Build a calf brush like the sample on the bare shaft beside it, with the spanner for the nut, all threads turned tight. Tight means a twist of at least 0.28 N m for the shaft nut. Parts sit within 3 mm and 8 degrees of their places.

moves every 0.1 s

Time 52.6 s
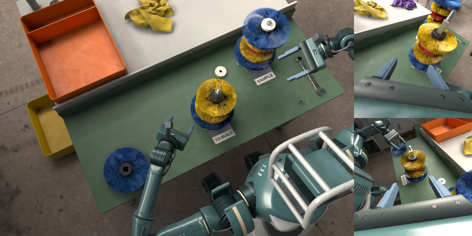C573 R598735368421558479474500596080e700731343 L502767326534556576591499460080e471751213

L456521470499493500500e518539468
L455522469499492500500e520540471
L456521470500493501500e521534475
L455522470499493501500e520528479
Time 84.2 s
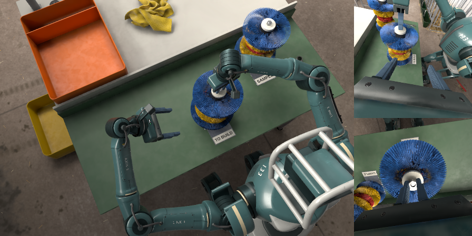C573 R540747354500600500410500457018e613712349 L497735318578557526532500405080e468731236

R500501501499560500500
R500502501499560500500
R500502501499561500500
R500502501500561499500e502489492
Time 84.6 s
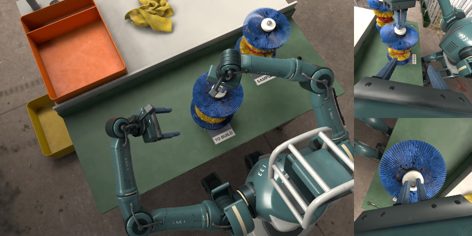C573 R540747354500600500409500542018e613708347 L497735318578557526532500405080e469731236

R501502501500561499500
R501502501500562500500
R501502500499560500500
R501502500499561499500e500490489
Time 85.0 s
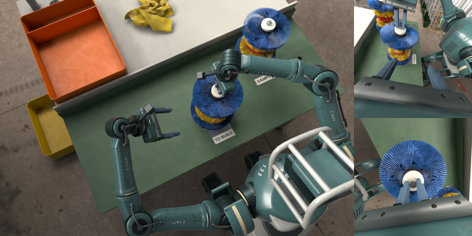C573 R540747354499600500475500597018e614704343 L497735318578557526532500405080e468731236

R501502500499561499500
R501502500499562499500
R501502500499561499500
R501502500499560499500e497490486
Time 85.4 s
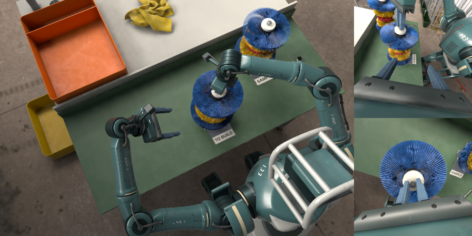C573 R540747355499600501560500580018e614700339 L497735318578557526532500405080e468731236

R501502500499561499500
R500502499499562499500
R500502499499560500500
R500502499499560500500e500499497
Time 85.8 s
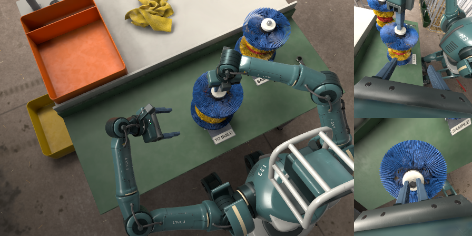C573 R540747355500600501600500504018e612696333 L497735318578557526532500405080e468731236

R500502499499561500500e500501501
R500502499499562500500e500501502
R500502499499561500500e500500502
R500502499499556500500
